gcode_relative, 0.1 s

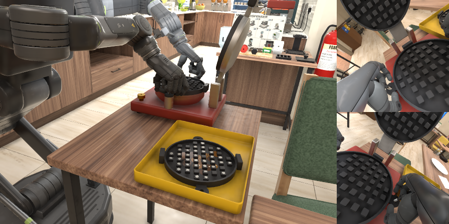R 522 80 834, -1 11 -99, 100 -1 -1, 19, tips 17 23 107, 17 69 108, 6 44 69, -10 40 61, -22 39 55. L 522 274 834, 0 -10 -99, -100 0 0, 17, tips 17 -24 107, 17 -69 108, 7 -43 70, -10 -41 60, -22 -41 54. Base. Camera 784 -612 1116, -33 85 -42, 92 38 5

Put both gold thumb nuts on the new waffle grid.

T1 G91 G1 X0.0 Y0.1 Z1.7 A0.0 B0.0 C0.0 S17.5
T1 M100 (middle) 0.0 -0.5 1.0
T1 M100 (little) 0.6 0.3 1.2
T2 G91 G1 X0.3 Y-0.2 Z2.2 A0.0 B0.0 C0.0 S16.8
T2 M100 (ring) 0.0 0.6 2.4
